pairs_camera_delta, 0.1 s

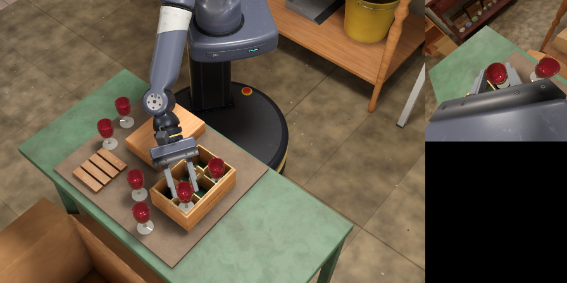R -68 118 1330, 28 96 2, -94 28 -18, 42. Base. Camera 1260, -2 -61 -79

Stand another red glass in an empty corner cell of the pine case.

position x=+1 y=+11 z=+15 rotation rx=-0.1 ry=+0.0 rz=+0.1 grip=-10 | base forward=+0 left=+0 turn_left=+0.0
